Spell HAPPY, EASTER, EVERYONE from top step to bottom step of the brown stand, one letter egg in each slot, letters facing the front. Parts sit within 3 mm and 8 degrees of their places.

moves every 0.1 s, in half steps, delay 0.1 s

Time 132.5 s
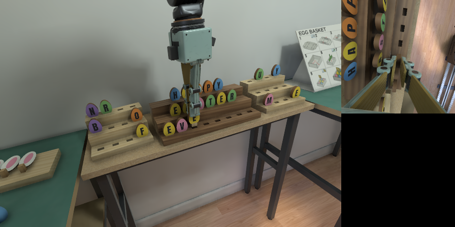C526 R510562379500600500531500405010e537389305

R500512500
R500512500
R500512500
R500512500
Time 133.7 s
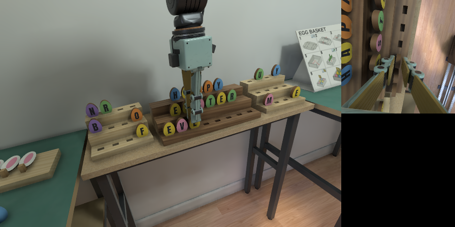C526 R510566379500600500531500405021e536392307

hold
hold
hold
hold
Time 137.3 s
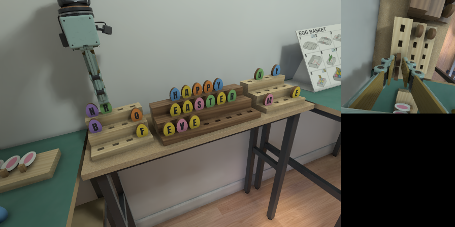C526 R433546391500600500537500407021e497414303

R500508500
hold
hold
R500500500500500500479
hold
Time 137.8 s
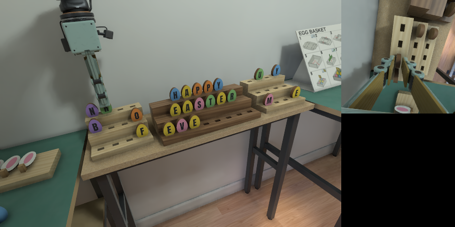C526 R433548391500600500537500407021e496415303

hold
hold
hold
hold
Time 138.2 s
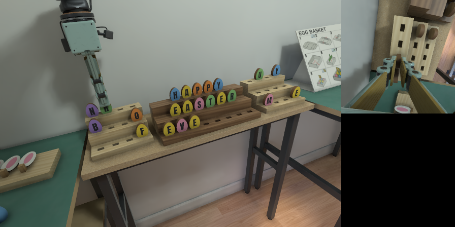C526 R433549391500600500537500407011e496415303

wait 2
R500488500
R500476500
R504458500
R514450499
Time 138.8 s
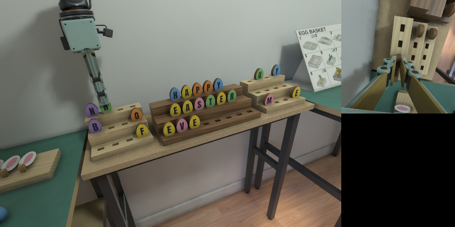C526 R433547391500600500537500407010e497414303

R544452496
R574462493
R601476490498502499500
R611482489
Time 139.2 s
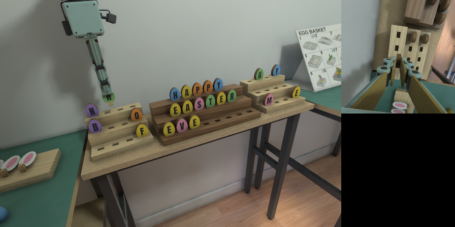C526 R441537390500600501537501407010e503405300

R616490490498504499500
R616494490
R618500489498502496500
R618504489498502496500
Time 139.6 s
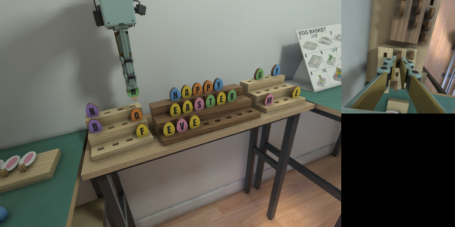C526 R464535388498600501535502406010e517392298

R617510491498502496500
R617514491498502496500
R615520491498502496500
R614528489499504497500
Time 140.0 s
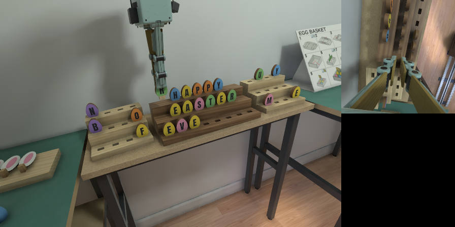C526 R489537386499600501534501406010e530384297

R608540490499504497500
R604548490
R588560492
R569570494499502497500
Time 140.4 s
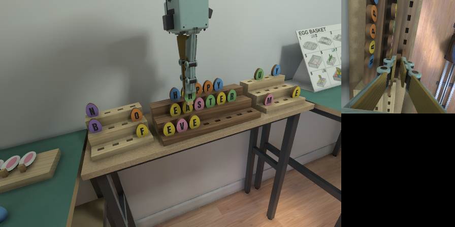C526 R511544384499600500532501405010e541382300

R541568497
R523560497
R507542500
R500526500
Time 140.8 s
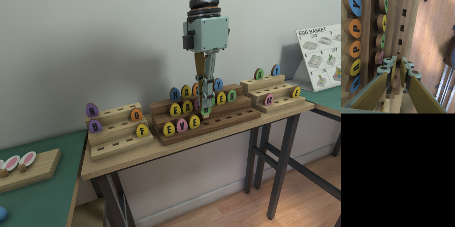C526 R522558383499600500531500405010e545387306

R498512499
hold
R500500500
hold
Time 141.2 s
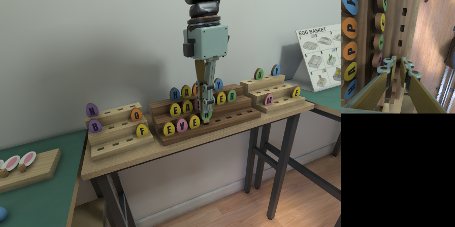C526 R522561383500600500531500405010e544389307

hold
R500504500
R500508500
R500512500
R500512500
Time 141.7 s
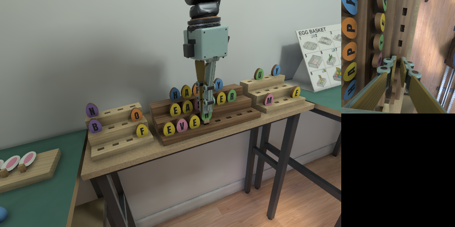C526 R522562383500600500531500405010e544389308

R500512500
R500512500
R500512500
R500510500
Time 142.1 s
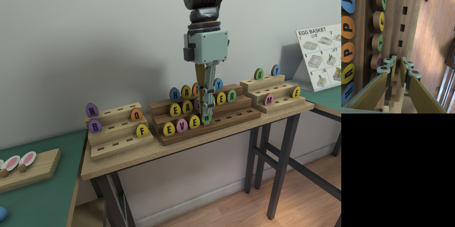C526 R522565383500600500531500405010e544391309

R500508500
R500506500500500500510
hold
hold
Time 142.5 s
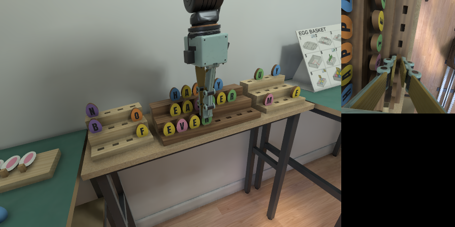C526 R522566383500600500531500405010e544392310

R500500500
hold
hold
hold
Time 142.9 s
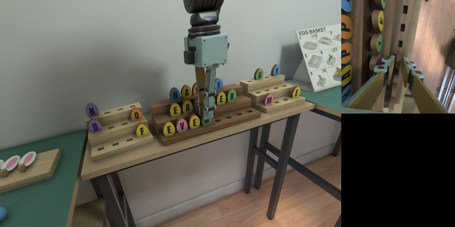C526 R522567383500600500531500405021e544392310

hold
R500488500
R500474500
R505454503
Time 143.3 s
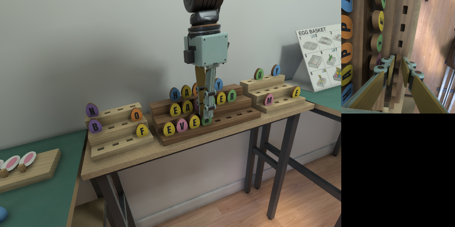C526 R522565383500600500531500405021e544392310

R513442510
R535438523
R558444539
R579454554
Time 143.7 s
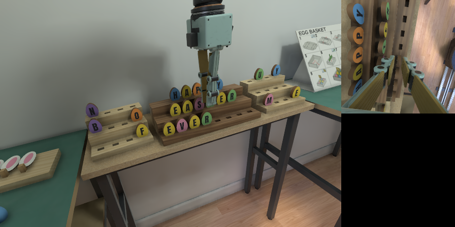C526 R526554386500600501531501405021e547386306

R588458559
R593466562
R595472564
R597474565
